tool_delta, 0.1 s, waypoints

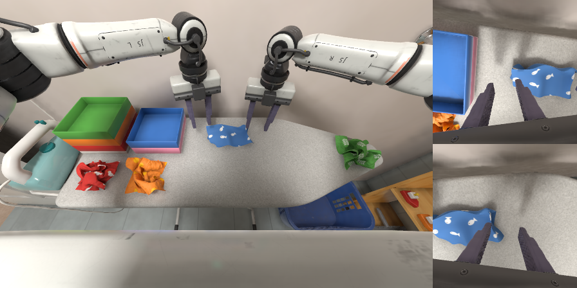R 150 397 362, -2 100 -4, 98 1 -21, 55. L -53 372 356, 2 100 -4, 96 -1 28, 43. Base. Head 0 55. Camera 1341, 0 82 57, 100 0 0

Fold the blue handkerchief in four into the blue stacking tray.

R500504495501498516499 L499501501499498486500 B500500500 E500500
